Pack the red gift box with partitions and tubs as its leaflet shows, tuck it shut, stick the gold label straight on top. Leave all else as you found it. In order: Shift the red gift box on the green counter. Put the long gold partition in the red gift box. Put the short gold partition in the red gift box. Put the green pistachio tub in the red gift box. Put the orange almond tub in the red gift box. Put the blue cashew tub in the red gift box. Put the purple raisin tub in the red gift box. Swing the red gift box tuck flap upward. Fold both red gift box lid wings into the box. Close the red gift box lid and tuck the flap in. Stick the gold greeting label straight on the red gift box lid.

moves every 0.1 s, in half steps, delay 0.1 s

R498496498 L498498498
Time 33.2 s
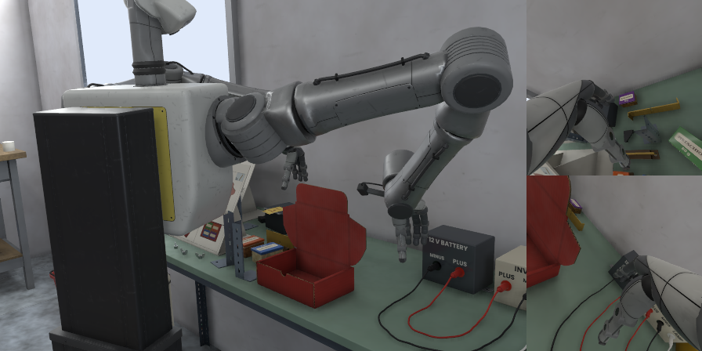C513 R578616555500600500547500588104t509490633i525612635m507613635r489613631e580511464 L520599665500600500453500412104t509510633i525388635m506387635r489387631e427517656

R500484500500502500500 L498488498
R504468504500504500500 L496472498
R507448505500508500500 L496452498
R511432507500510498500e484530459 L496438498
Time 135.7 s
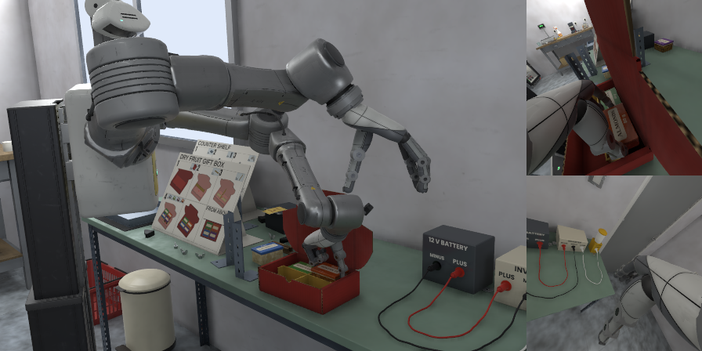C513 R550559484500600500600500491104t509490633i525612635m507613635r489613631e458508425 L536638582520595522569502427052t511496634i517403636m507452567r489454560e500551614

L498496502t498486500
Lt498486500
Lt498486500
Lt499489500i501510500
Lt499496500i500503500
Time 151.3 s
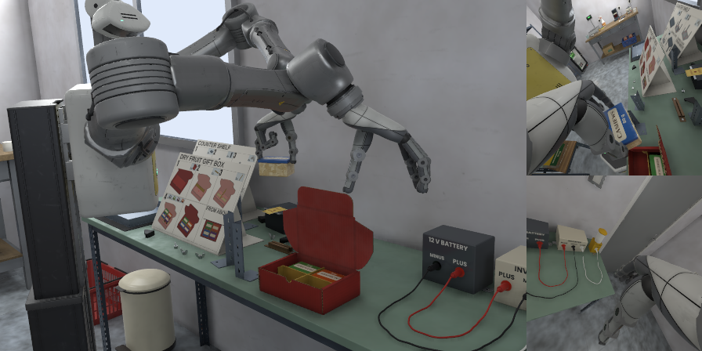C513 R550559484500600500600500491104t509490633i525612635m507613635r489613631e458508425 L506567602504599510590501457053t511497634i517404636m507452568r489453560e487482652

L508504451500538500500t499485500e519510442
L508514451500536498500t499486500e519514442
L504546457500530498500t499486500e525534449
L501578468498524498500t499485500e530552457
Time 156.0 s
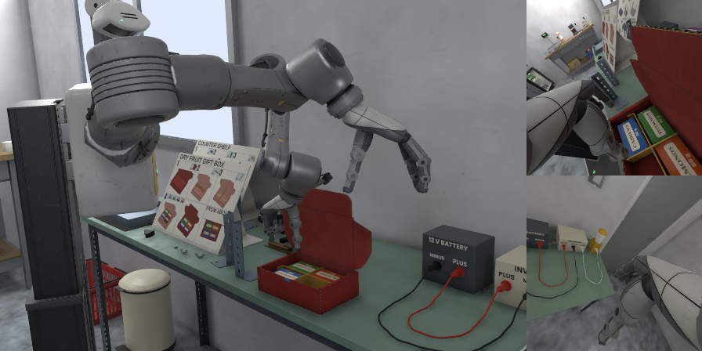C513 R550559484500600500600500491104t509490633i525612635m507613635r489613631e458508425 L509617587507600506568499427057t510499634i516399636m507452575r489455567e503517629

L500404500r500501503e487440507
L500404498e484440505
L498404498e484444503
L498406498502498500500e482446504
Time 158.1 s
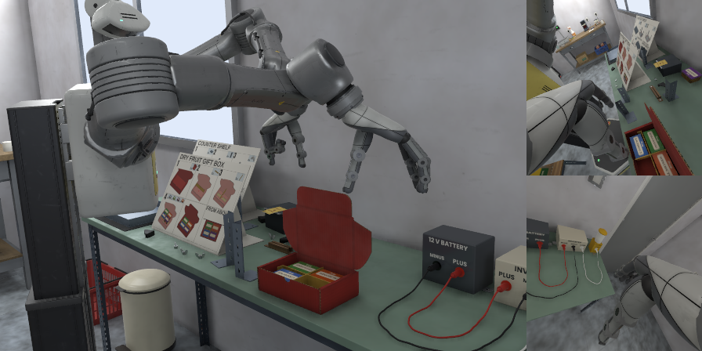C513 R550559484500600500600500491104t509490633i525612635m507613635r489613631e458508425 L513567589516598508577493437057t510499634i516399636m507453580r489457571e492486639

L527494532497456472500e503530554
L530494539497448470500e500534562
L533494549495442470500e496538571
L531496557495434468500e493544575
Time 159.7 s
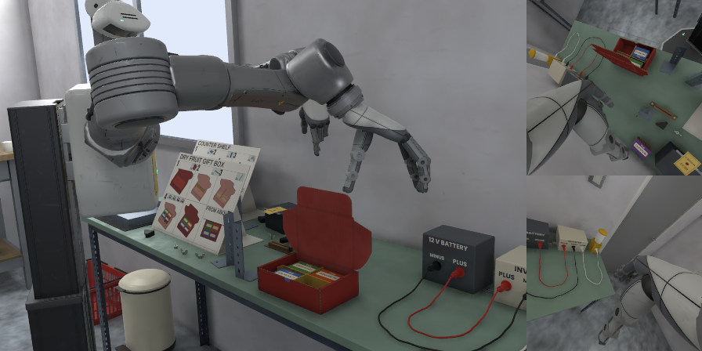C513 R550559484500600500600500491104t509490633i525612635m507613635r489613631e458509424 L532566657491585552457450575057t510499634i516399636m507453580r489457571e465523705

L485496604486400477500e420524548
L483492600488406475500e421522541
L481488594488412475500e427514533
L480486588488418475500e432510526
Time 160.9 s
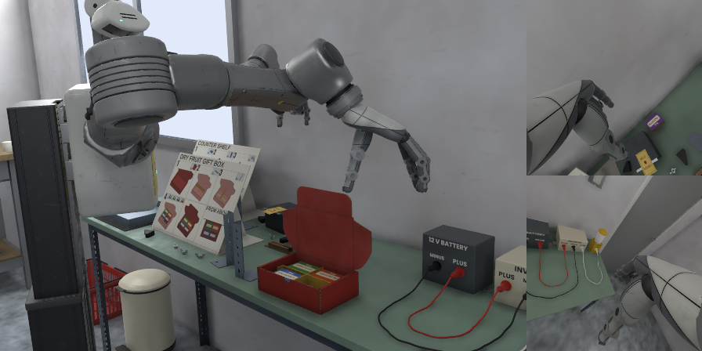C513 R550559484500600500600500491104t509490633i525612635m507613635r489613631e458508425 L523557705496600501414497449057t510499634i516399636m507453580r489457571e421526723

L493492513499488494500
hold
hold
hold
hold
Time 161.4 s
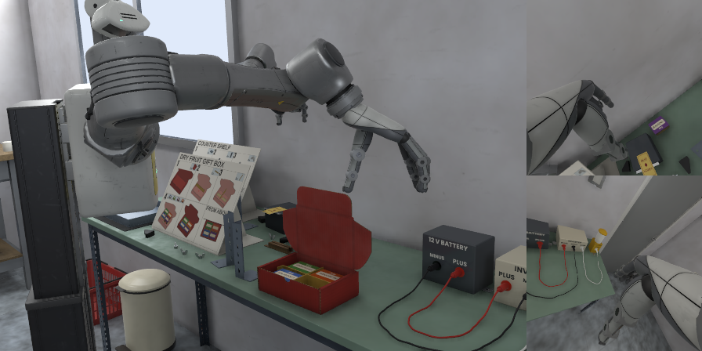C513 R550559484500600500600500491104t509490633i525612635m507613635r489613631e458508425 L522556707500600500418500443057t510499634i516399636m507453580r489457571e419526724

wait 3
B501500502
L498498498 B505500512
B512499527
B519498542
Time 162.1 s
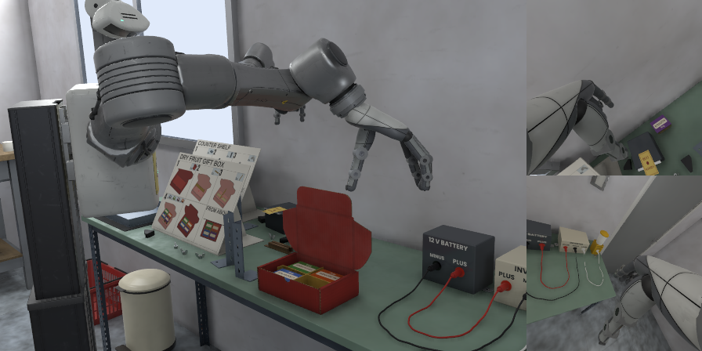C513 R553559488500600500600500493104t509490633i525612635m507613635r489613631e461508426 L520555710500600500420500441057t510499634i516399636m507453580r489457571e418526724

B525498555
B528499564
B530499568
B530499569
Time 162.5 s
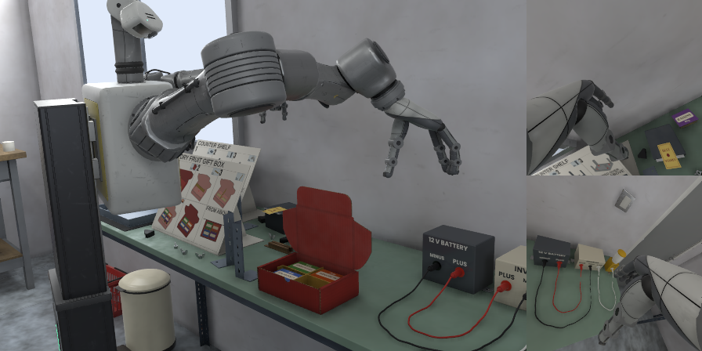C513 R576560518499600500599501511104t509490633i525612635m507613635r489613631e493508439 L505556732499600500431499428057t510499634i516399636m507453580r489457571e403526727

B529499565
B525499557
B520499545
B513499531
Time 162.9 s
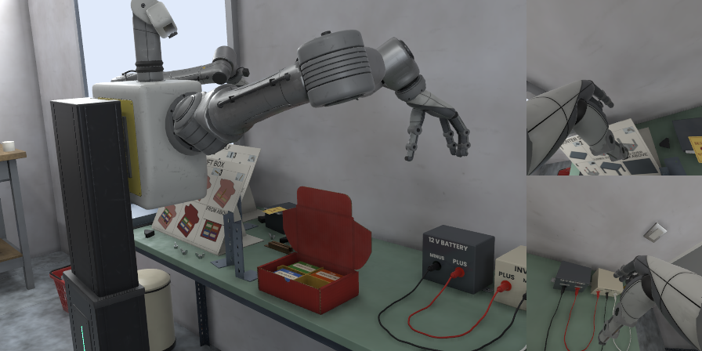C513 R593559555500600499596501529104t509490633i525612635m507613635r489613631e527508462 L484556751500600500445499416057t510499634i516399636m507453580r489457571e383525727

B506499515
hold
L495494494
hold
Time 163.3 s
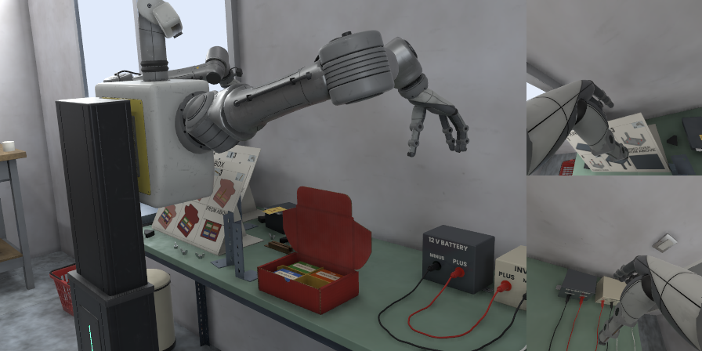C513 R595559562500600500595500533104t509490633i525612635m507613635r489613631e536509470 L478556754500600500449500414057t510499634i516399636m507453580r489457571e377525727

hold
hold
hold
hold
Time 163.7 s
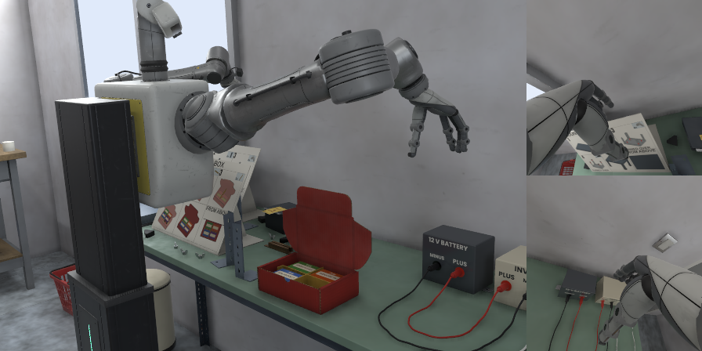C513 R596559563500600499595500533104t509490633i525612635m507613635r489613631e536508471 L478556755500600500449499414057t510499634i516399636m507453580r489457571e377526727

hold
hold
hold
Ri499500500m500496500
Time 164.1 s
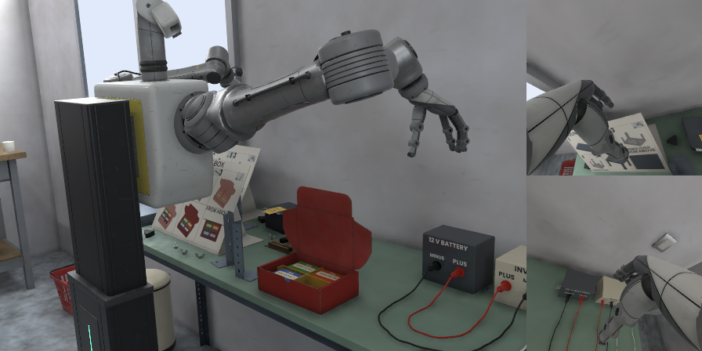C513 R595559562500600500595500533104t509490633i525612635m507613635r489613631e536508470 L478556754500600500449500414057t510499634i516399636m507453580r489457571e377525727

Ri497500500m499475496r499483501
Ri494500500m499446477r499454491
Ri493500499m500445458r500435460
Rm501467455r501453443
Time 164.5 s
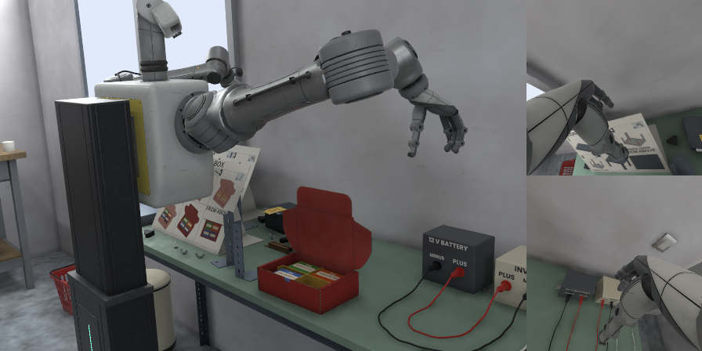C513 R595559562500600500595500533084t509490633i520612635m506568621r488577627e536508470 L478556754500600500449500414057t510499634i516399636m507453580r489457571e377526727

Rm501488474r502481454
Rr501498480
Rm500499494r500500494
Rr500500498
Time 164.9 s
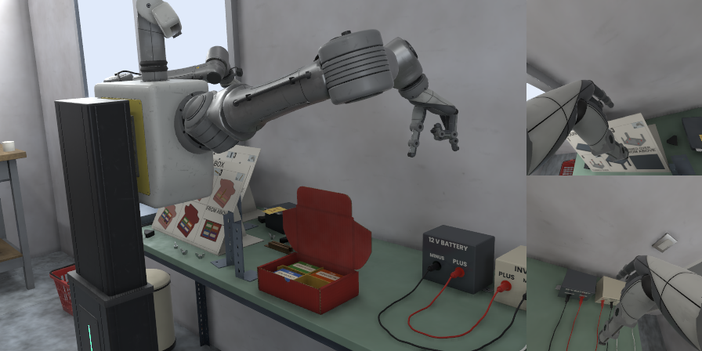C513 R595559562500600500595500533074t509490633i517612634m506547585r489543573e536508470 L478556754500600500449500414057t510499634i516399636m507453580r489457571e377526727

hold
hold
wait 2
R502496500504500498500
R506492501506498497500
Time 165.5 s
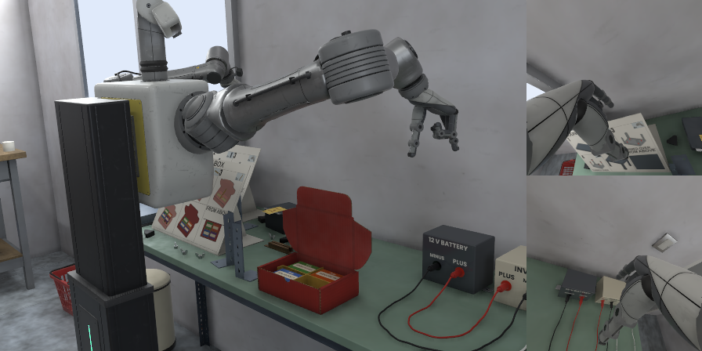C513 R595559562500600500595500533074t509490633i517612634m506547581r489543571e536508470 L478556754500600500449500414057t510499634i516399636m507453580r489457571e377526727

R508490503510498495500
R513488505511496493500
R515484507515496493500e499524490
R517482508517494492500e499532486
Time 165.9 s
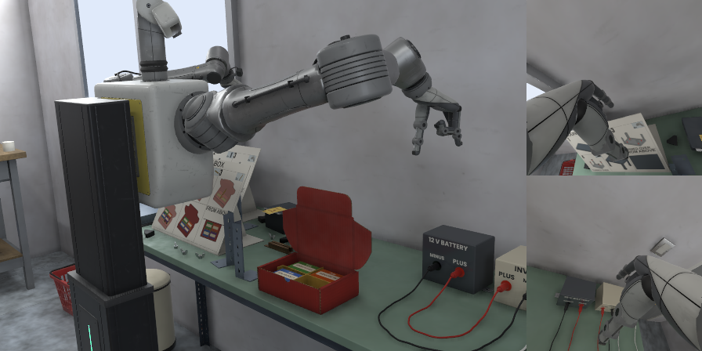C513 R598557564504600507594494535074t509490633i517612634m506547581r489543571e535510469 L478556754500600500449500414057t510499634i516399636m507453580r489457571e377526727

R519480512521494490500e499532488
R519480514523492488500e499534490
R518478520525490488500e503542494
R519476526527488485500e505550493
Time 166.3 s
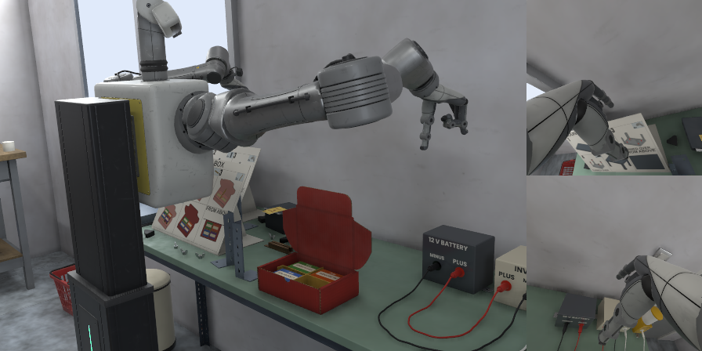C513 R603553568510597523591481538074t509490633i517612634m506547580r489543571e535518466 L478556754500600500449500414057t510499634i516399636m507453580r489457571e377525727

R519474532529486483500e508554495
R516472539531484483500e512556503
R510470547533482483500e517562508
R505466558533480483500e526564518
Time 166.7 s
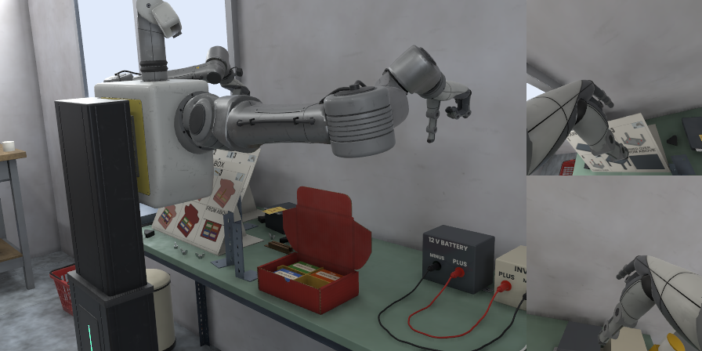C513 R608547577518588544583463542074t509490633i517612634m506547580r489543571e537529466 L478556754500600500449500414057t510499634i516399636m507453580r489457571e377526727

R502462568532478481500e533562527 Le502504502
R495458577532478479500e538554537
R487458581530478479500e540548542
R480456588526476480500e547540554
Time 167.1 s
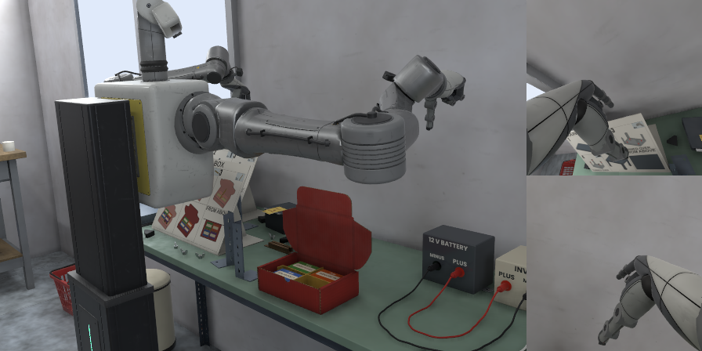C513 R609538593520573565569442543074t509490633i517612634m506547580r489543571e543540471 L478556754500600500449500414057t510499634i516399636m507453580r489457571e377526727

R470454593522474480500e550526558
R459454596520472480500e550512562
R447456597518470478500e548504562
R435460596514466479500e546498564
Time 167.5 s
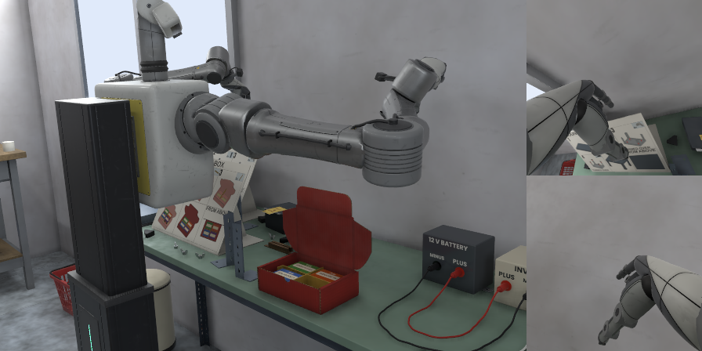C513 R602528615516559579550426545074t509490633i517612634m506547580r489543571e553545482 L478556754500600500449500414057t510499634i516399636m507453580r489457571e377526727

R422468594510464477500e544490566
R414476588506462477500e542478568
R407486583500460478500
R405494577494460476500
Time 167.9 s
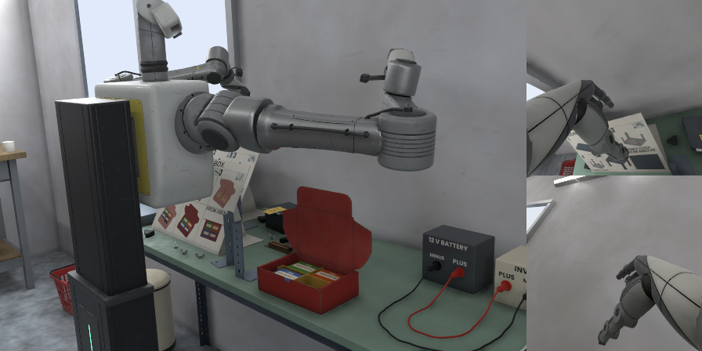C513 R585523636504554584524418551074t509490633i517612634m506547580r489543571e563542496 L478556754500600500449500414057t510499634i516399636m507453580r489457571e377526727

R400502567492460475500
R401514557488462475500e526452564
R406526547481464474500e524450562
R415538536478466474500
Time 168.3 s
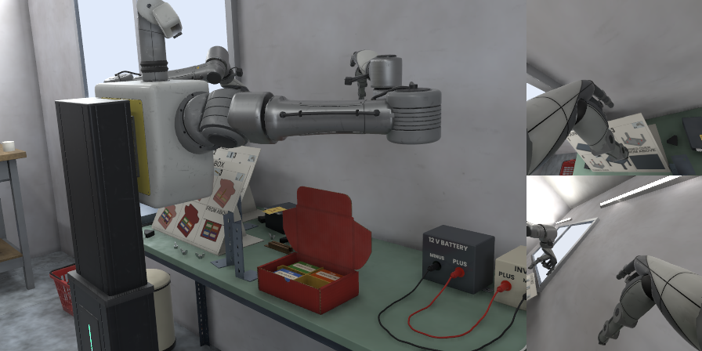C513 R564525651491561579492420560074t509490633i517612634m506547580r489543571e569533509 L478556755500600500449500414057t510499634i516399636m507453580r489457571e377526727

R428544525474468474500
R439546514471470473500e507434552
R450550505471476473500e502438546
R464550497469480473500e500440540
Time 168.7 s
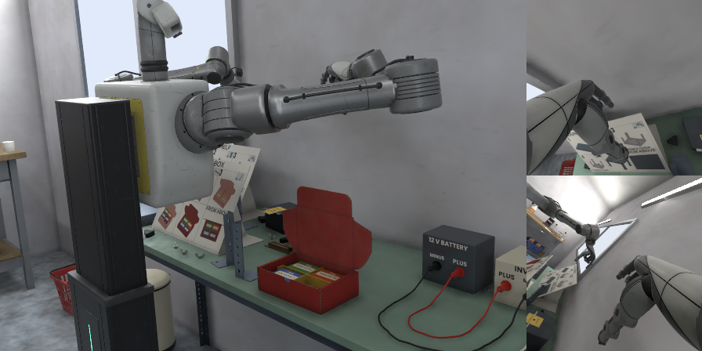C513 R548536656489577563463438569074t509490633i517612634m506547580r489543571e572520521 L478556755500600500449500414057t510499634i516399636m507453580r489457571e377526727

R479548490469484473500
R489546485469486473500
R498542480472490475500
R506536477474494476500
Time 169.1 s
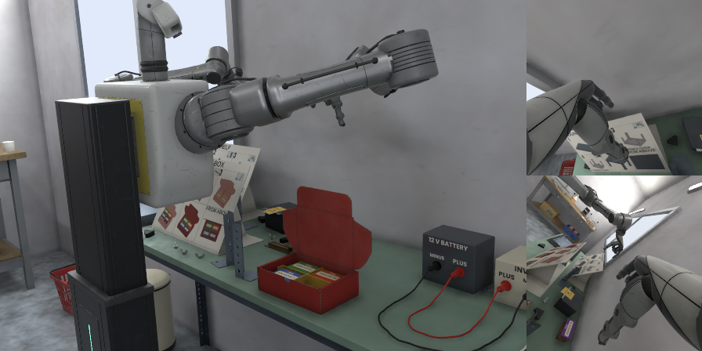C513 R545547653500590544444463574074t509490633i517612634m506547580r489543571e571507528 L478556755500600500449500414057t510499634i516399636m507453580r489457571e377526727

R512530477476496478500
R516524476478496480500
R518518478480498482500
R518514480482500484500
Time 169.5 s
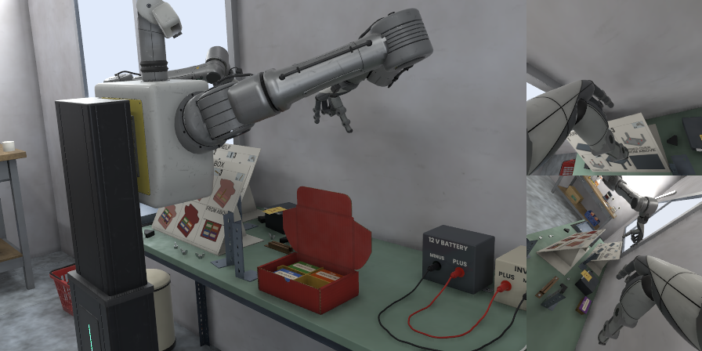C513 R549555648513595529438485577074t509490633i517612634m506547580r489543571e569498531 L478556755500600500449500414057t510499634i516399636m507453580r489457571e377526727

R516510482487500487500
R513506485489500489500e493478511
R509504487493502493500e493480511
R503502492496502496500
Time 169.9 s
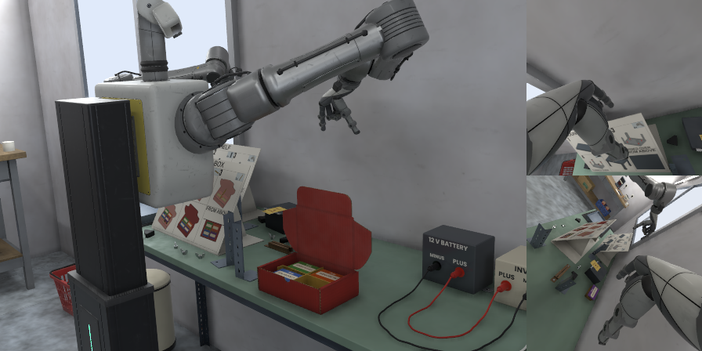C513 R552557645522596519437498578074t509490633i517612634m506547580r489543571e567493533 L478556755500600500449500414057t510499634i516399636m507453580r489457571e377526727

R499500494498500498500
hold
R500498498
hold
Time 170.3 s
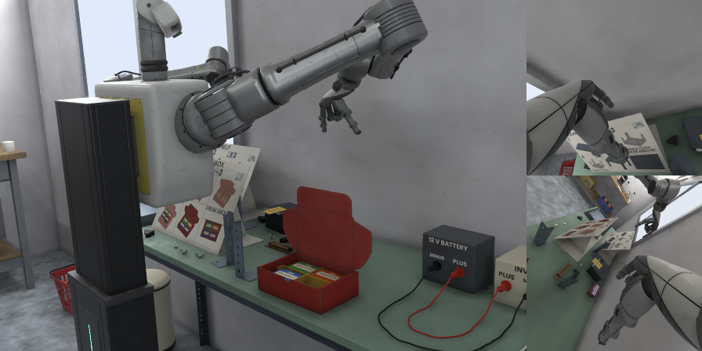C513 R553557644523596518438500578074t509490633i517612634m506547580r489543571e566491533 L478556755500600500449500414057t510499634i516399636m507453580r489457571e377526727

hold
hold
R500498496
R499498494
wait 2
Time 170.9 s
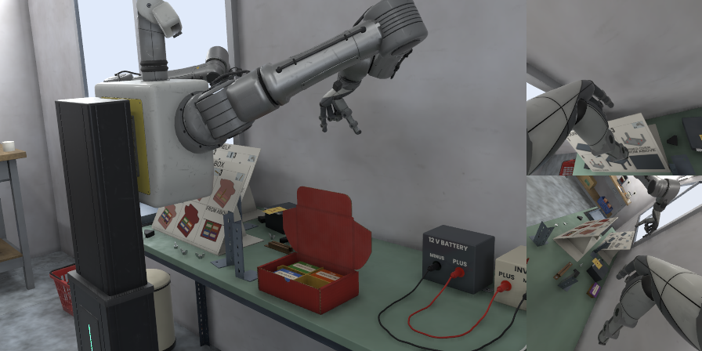C513 R553557644523596518438500578074t509490633i517612634m506547580r489543571e566491533 L478556755500600500449500414057t510499634i516399636m507453580r489457571e377526727

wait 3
R498500518t501504501i500494502
R494504543i499493502
R490508563t500509502i500488503m500500499r500500499
R489508579t500501500i500499500m500499500r500501500
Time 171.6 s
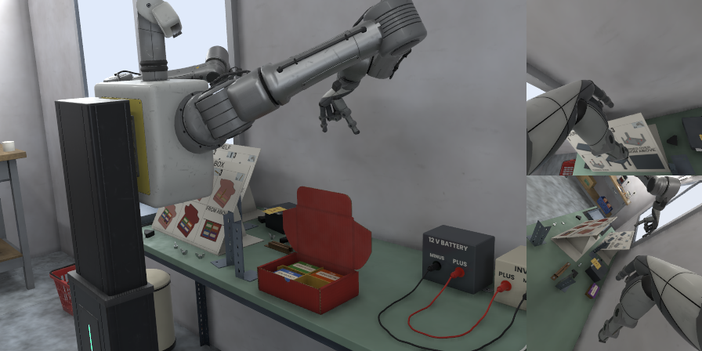C513 R553558648523596518438500578068t509493634i516608635m506547580r489543571e567491538 L478556754500600500449500414057t510499634i516399636m507453580r489457571e377526727

R486508592t500502500i500499500r500501500
R485508600t499509501i500492501m500500498r500500498
R485508604t500499499i500502499m500501500r500499500
R485510604i500505499
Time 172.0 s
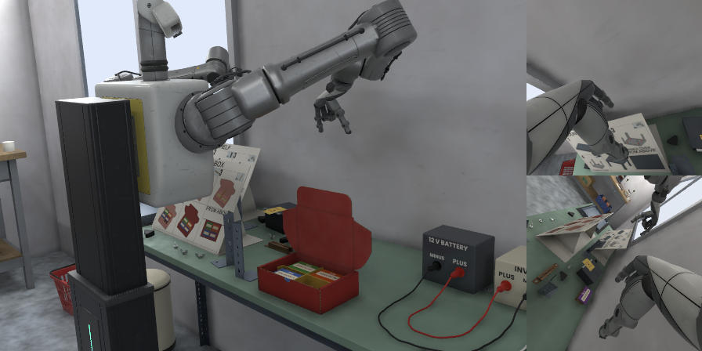C513 R550560668522596517437501578060t510498635i516601637m506547580r489544571e566492558 L478556755500600500449500414057t510499634i516399636m507453580r489457571e377526727

R485512604t499495499m500500501
R487516602
R488538589
R491562571
